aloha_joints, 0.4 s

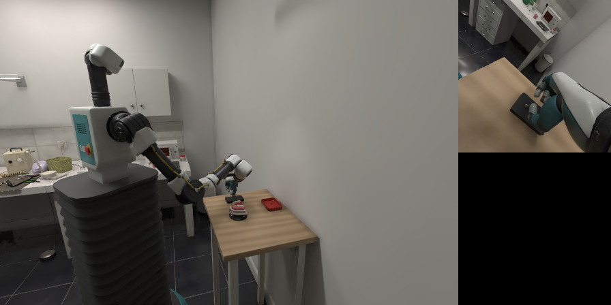R joints 18 28 88 66 -85 -60, 479 -291 903, 4 10 -99, 45 89 11, 6, tips 18 32 106, 18 62 108, 6 43 74, -10 40 66, -21 40 60. Torso joints 441. Base. Camera -430 -959 1441, 78 58 -25, 59 -81 -2
[0.313, 0.492, 1.537, 1.150, -1.489, -1.045, 0.06, 0.018, 0.032, 0.106, 0.018, 0.062, 0.108, 0.006, 0.043, 0.074, -0.010, 0.040, 0.066, -0.021, 0.040, 0.060, 0.441, 0.000, 0.000, 0.000]

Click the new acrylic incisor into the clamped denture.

[0.313, 0.455, 1.449, 1.120, -1.447, -1.125, 0.06, 0.018, 0.032, 0.106, 0.018, 0.062, 0.108, 0.007, 0.043, 0.075, -0.010, 0.040, 0.065, -0.021, 0.040, 0.060, 0.441, 0.000, 0.000, 0.000]
